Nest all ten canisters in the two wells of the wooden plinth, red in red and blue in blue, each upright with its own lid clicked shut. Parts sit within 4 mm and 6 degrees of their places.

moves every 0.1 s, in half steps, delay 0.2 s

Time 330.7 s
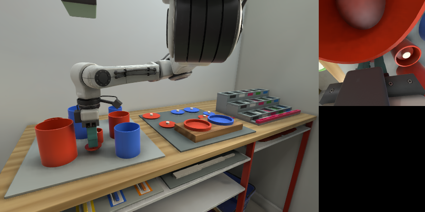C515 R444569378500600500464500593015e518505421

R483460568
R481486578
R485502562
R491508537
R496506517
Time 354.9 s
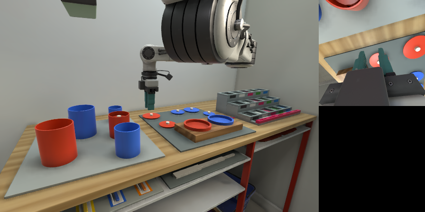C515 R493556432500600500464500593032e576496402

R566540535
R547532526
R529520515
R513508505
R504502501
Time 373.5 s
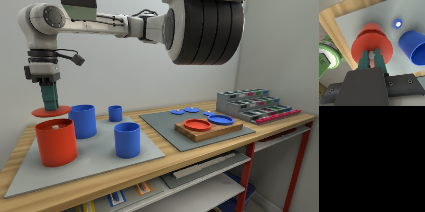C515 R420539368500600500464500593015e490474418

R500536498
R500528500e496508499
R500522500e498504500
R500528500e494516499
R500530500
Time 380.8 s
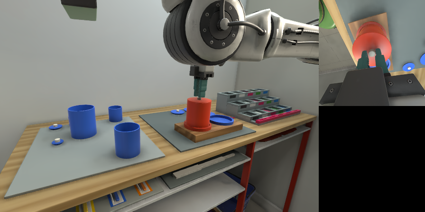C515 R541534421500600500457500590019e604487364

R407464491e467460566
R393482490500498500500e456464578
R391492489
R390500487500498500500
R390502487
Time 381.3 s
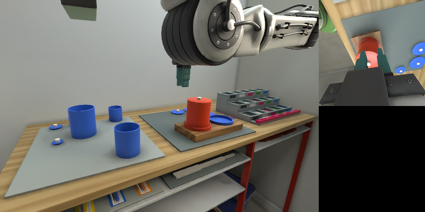C515 R518525419500600500456500590031e594477381

R390506485500498502500e426486581
R391508483e419484577
R391508481500498500500
R391510481500498500500
R391510481500498502500
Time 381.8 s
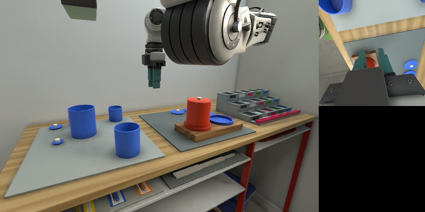C515 R489527415501600500455500589031e574473403

R394510478500498502500e398496555
R392508477e395492548
R393508475500498500500e388494542
R393508475e386498536
R393510473500498500500e388502528
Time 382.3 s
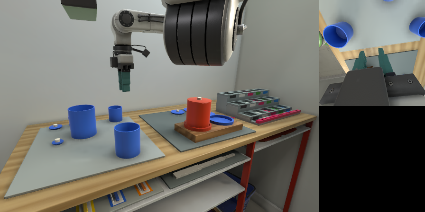C515 R460530409500600500454500589031e545472417

R394510472e390504520
R396512472501498502500e390506512
R396512470e389510506
R397516468500498502500e391508498
R397520466
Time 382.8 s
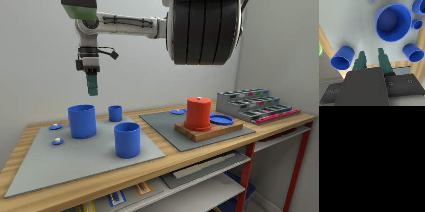C515 R432533402500600500452500588031e515473422

R399526467500498500500
R407536469
R420550474
R452574484e453542490
R481592493e481548495
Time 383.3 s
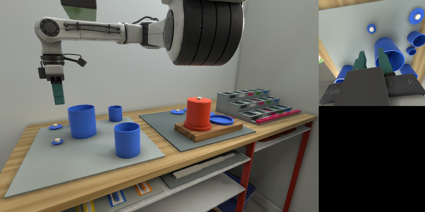C515 R407542393501600500451501587031e489479418

R498598500e496554501
R502592500
R500564500
R502544499
R500520500
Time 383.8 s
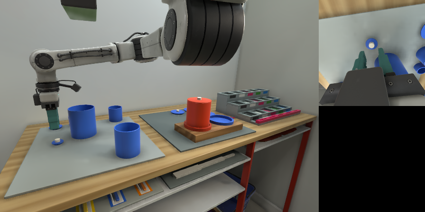C515 R404564392501600500451500587031e485492417

hold
hold
hold
R502510500
R502522500e502506500
R502532500
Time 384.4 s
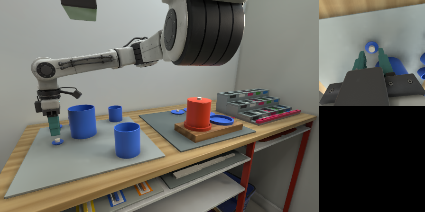C515 R404568392500600500451500587031e485494417

R500530500500498500468
R500524500
R500516498
hold
hold
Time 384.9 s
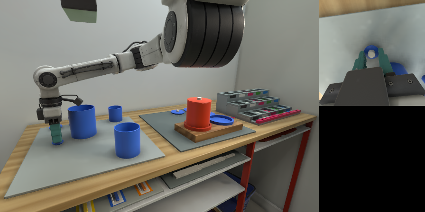C515 R404575393500600500450500587030e485498417

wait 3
R500500500
hold
hold
R500484500e500484500
R497468505
R479452526500502500500
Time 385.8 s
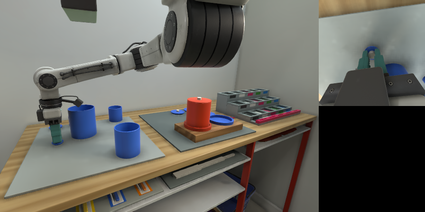C515 R404575392500600500450500587015e485497417

R461450550500506500500
R449450574500506500500
R449460590500506500500e468478486
R462470602502508500500e472482489
R481476611502508500500e487488493
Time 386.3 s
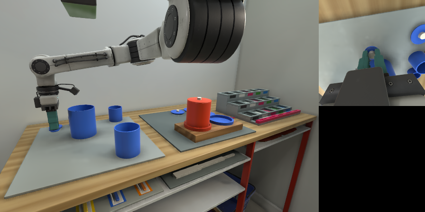C515 R396563404500600500453501588015e479491415

R510482610502508500500e505498503
R536478606501508502500e523488514
R561488595500508500500e549490520
R576490585500508500500
R581506565500506500500
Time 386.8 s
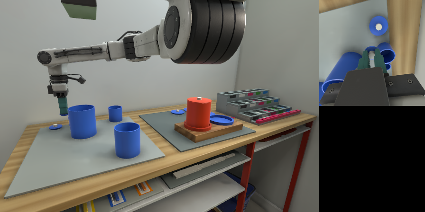C515 R397557433500600500460500592015e482488416

R574520549500504500500
R545528528
R518530509
R502520499e498502500
Re498496500
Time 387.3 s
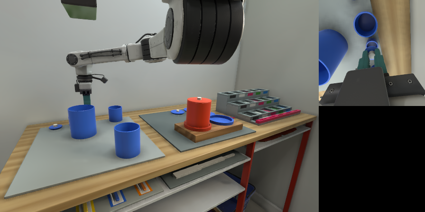C515 R413560446500600500464500593015e495491420

R498500500502502500500
hold
R500498500500500500500
R502504500
R502518500
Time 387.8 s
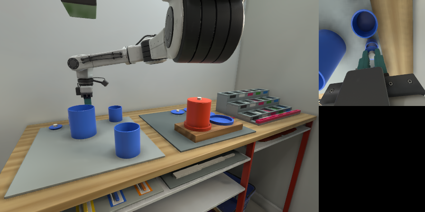C515 R413563446500600501464499593015e495491420

R502526500
R500526500
R500526500
R500528498
R500528500
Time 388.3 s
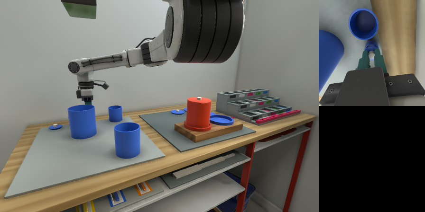C515 R413568446500600500464500593015e494495420

R500532500
R500536498
R502534499
hold
hold
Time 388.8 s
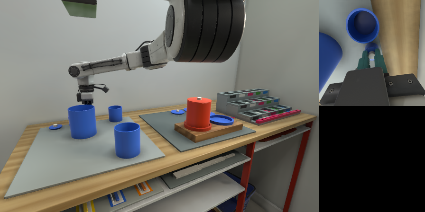C515 R413571446500600500464500593016e494497420

R502516499e496500501
R502502499500500500510
R500498498500500500506
hold
hold
hold
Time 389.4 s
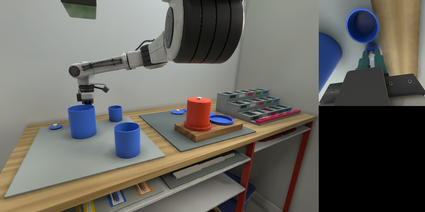C515 R413571446500600500464500593021e494496420

R502494500
R502488500
hold
R500496500
hold
